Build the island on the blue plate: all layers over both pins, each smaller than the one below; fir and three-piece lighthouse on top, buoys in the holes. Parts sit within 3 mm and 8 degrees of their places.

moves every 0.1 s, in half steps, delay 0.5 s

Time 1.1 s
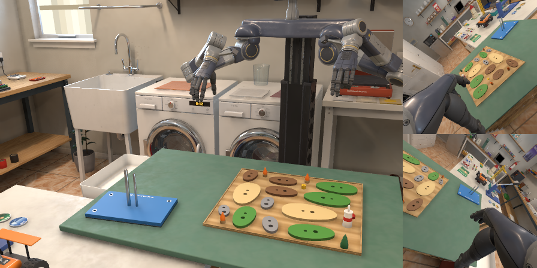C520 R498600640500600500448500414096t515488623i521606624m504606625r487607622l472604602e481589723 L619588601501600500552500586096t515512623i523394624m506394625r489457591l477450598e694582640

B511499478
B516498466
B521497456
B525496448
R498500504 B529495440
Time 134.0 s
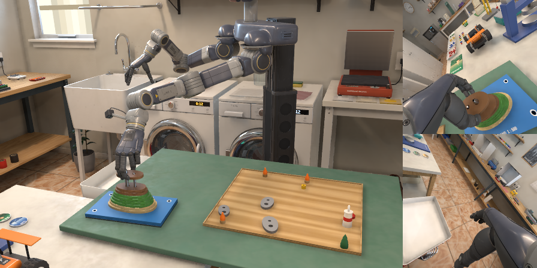C520 R416600721500600500402500479096t515488623i521606624m504606625r487607622l472604602e465589790 L432636530502600499525500597046t515491624i524431626m506429625r490458556l478459551e483584621

hold
hold
Lt501492500i499505499m500503499
Lt500499500i500500501m500501500
Lt500501500i500498500m500498500
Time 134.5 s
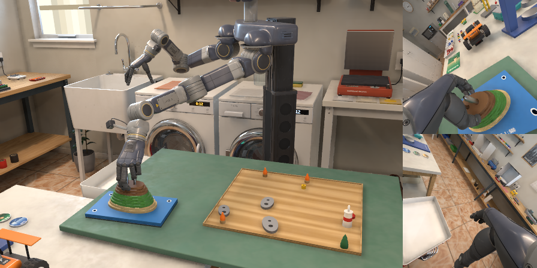C520 R416600721500600500402500479096t515488623i521606624m504606625r487607622l472604602e465589790 L432643530502600499525500597047t515492624i524431626m506429625r490458556l478459551e485588619

L503494503t500502500i500497500m500497500
L503476503t500503500i500496499m500496500
L503452503t500505500i500491499m500490500r500501502l500501502
L511424509t500501500i500488499r500503503l500501504e482466522
L516408518500500503500t500497500i499491500r500501506l500501503
L521416524t500493500i499496500r500501504l501501505
L524440524t500494500r500501503l501501504
L521476521503500500500r500500502l501501504
L520506517t500498500r500500502l500500502
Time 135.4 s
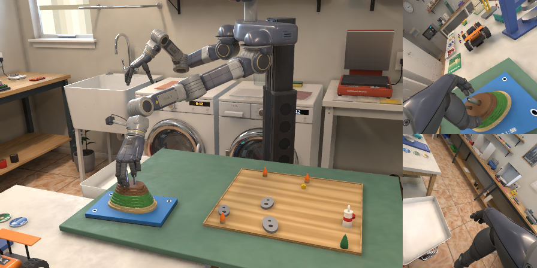C520 R416600721500600500402500479096t515488623i521606624m504606625r487607622l472604602e465589790 L433638530502600499525500597056t515496624i524426626m506424625r490458557l478459552e484586620

L514512509r500500502
Lr500500502
L504498502
hold
Lr500499501
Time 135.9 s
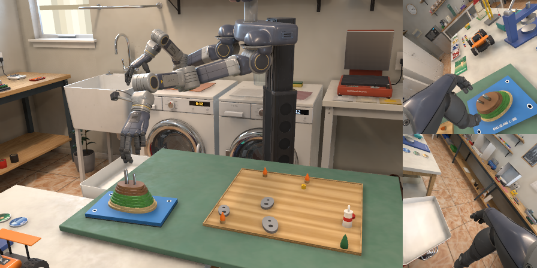C520 R417600721500600500402500479096t515488623i521606624m504606625r487607622l472604602e465589790 L438621535500600500525500597058t515490624i524417626m506417625r490460563l479461559e478581631

L501500501 B499500500
B494504499
B484511498
B472519497
L513496497500500503500 B462526497
B455531496
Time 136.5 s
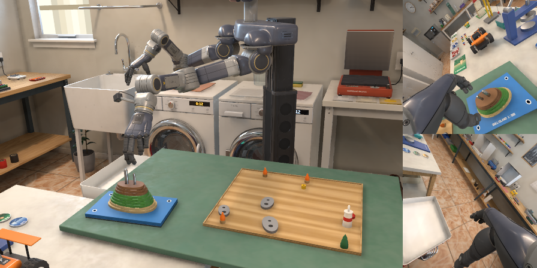C520 R416600721500600500402500479096t515488623i521606624m504606625r487607622l472604602e465589790 L439623536500600500525500597057t515489624i524417626m506417625r490460566l479461559e478581632

B451534496
B451534495
B454532495
B459528496
B467523497
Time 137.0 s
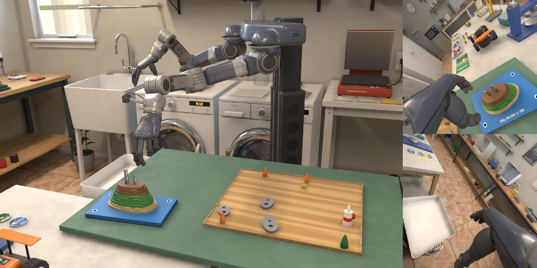C520 R429600717501600500402501479096t515488623i521606624m504606625r487607622l472604602e478589786 L449623533500600500525500597057t515489624i524417626m506417625r490460566l479461559e490581628

B477516498
B488508499
hold
hold
hold
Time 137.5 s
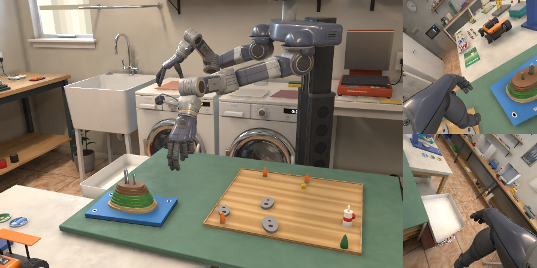C520 R459600707500600500402500481096t515488623i521606624m504606625r487607622l472604602e508589775 L476623522500600500527500596057t515489624i524417626m506417625r490460566l479461559e518581617

hold
hold
hold
hold
hold
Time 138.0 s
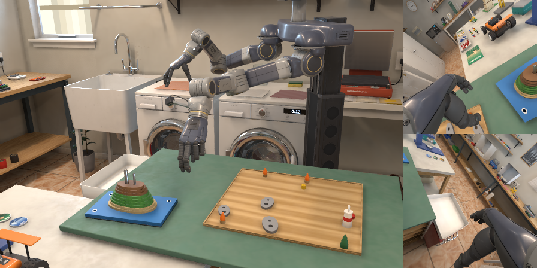C520 R465600704500600500402500482096t515488623i521606624m504606625r487607622l472604602e516589772 L482623520500600500528500596057t515489624i524417626m506417625r490460566l479461559e525581614

L510478499500506500500
L524462494500514500500
L546474486500526500500
L565500477500538500500
R503498500 L580528469500548500500
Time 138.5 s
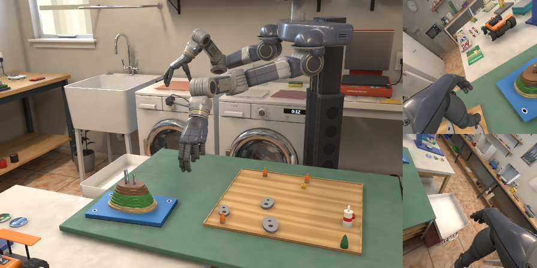C520 R465600704500600500402500482096t515488623i521606624m504606625r487607622l472604602e516589772 L482623519500600500527500596057t515489624i524417626m506417625r490460566l479461559e525581614

L588552467499556499500e516506451
L593562469499558499500e523510439
L593560469497558500500e534516424
L593560469497558500500e546522416
L593560469497558500500e558524411
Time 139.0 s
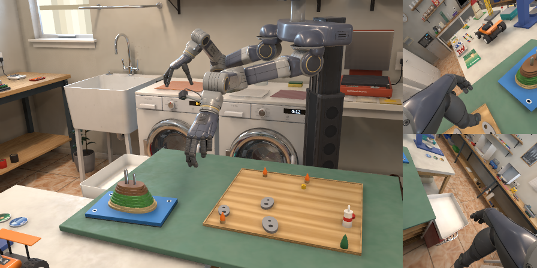C520 R465600705500600500402500482096t515488623i521606624m504606625r487607622l472604602e516589772 L491618517500600500545500589057t515489624i524417626m506417625r490460566l479461559e524579613

L591562467500558500500e575524404
L590560469500558500500e588522406
L587558471497554500500e594518414
L577556475499548501500
L552548486499532501500
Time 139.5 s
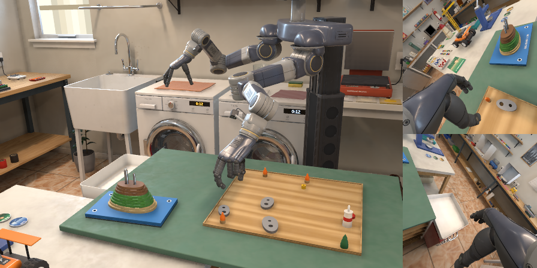C520 R465600704500600500402500482096t515488623i521606624m504606625r487607622l472604602e516589772 L515634507501600498585500553057t515489624i524417626m506417625r490460566l479461559e532582595

L526538496499516501500
L506520500
L501504501
hold
hold
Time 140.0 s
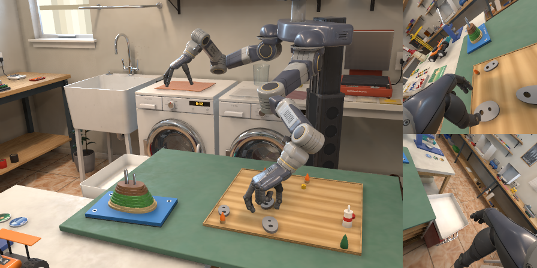C520 R465600704500600500402500481096t515488623i521606624m504606625r487607622l472604602e516589772 L539652498500600498600500504057t515489624i524417626m506417625r490460566l479461559e557588571

L501516504500502500500
L500534506500504500500
L500534506
L500524503
L500510503
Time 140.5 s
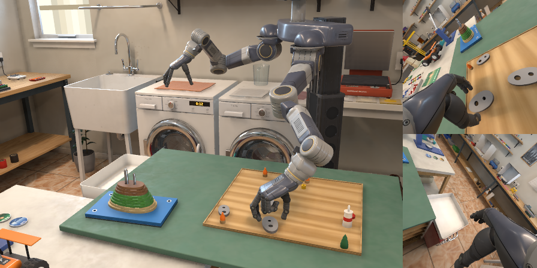C520 R465600704500600500402500482096t515488623i521606624m504606625r487607622l472604602e516589772 L542657497499600497600501497057t515489624i524417626m506417625r490460566l479461559e563590568

hold
hold
L503502503
Lt500495500i500504500m500504500
Lt500494500i500505500m500505500
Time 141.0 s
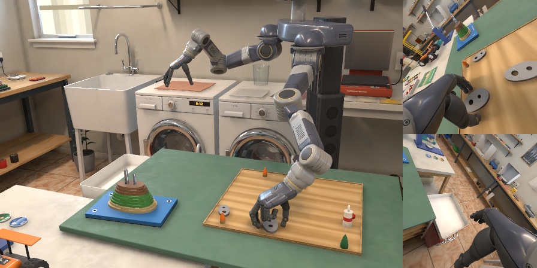C520 R465600704500600500402500481096t515488623i521606624m504606625r487607622l472604602e516589772 L541664498499600497600501495057t515490624i524417626m506417625r490460566l479461559e567593567

Lm500505500
Li500505500m500505500
Li500505500m500505500
Li500505500m500505500
Lt501500500i500505500m500505500
Li500506500m500505500
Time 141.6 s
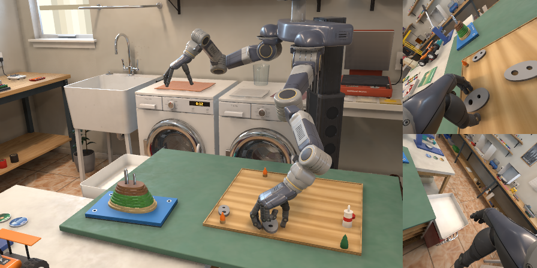C520 R465600704500600500402500482096t515488623i521606624m504606625r487607622l472604602e516589772 L541664498499600497600500495053t515489624i523419626m506421625r490460566l479461559e567593567

Lm500505500
Lt500499500i500506500m500505500
Lt500499500i500507499m500505500
Lm500501499
Li500507499m500500499
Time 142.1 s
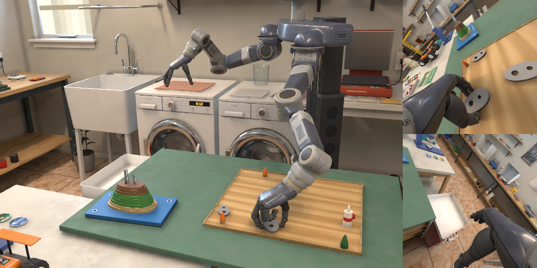C520 R465600704500600500402500482096t515488623i521606624m504606625r487607622l472604602e516589772 L541664498499600497600501495047t515488624i524422626m506429625r490460566l479461559e567593567

Li500505500
Lt501495500i500501500m500503499
Lt501489499i499503499m500506498r500500498l500500498
Lt501482498i499506498m500508497r500500497
L503502503t501482498m500508498l501500497
